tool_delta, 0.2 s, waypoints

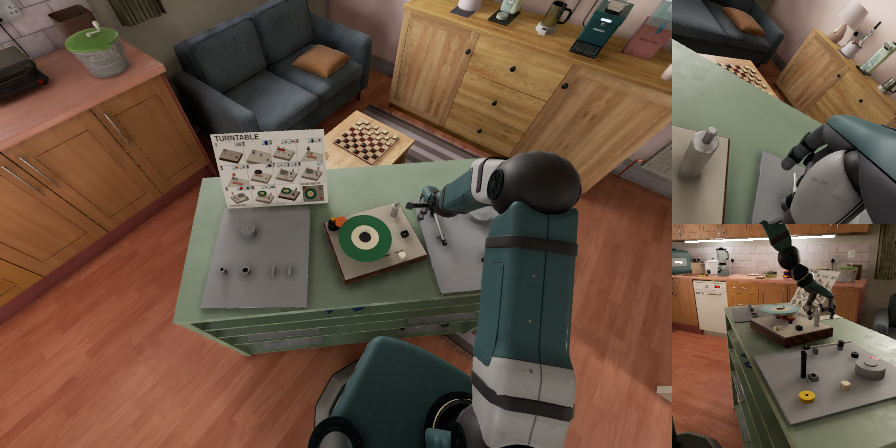R 291 788 553, -7 100 4, 26 -2 97, 41, tips 15 9 125, 15 86 125, 6 44 74. Base. Head 32 58. Camera 903, 0 85 53, 100 0 0

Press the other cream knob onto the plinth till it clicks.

R448500503498505516486t500510499i500487500m500500501 E501500
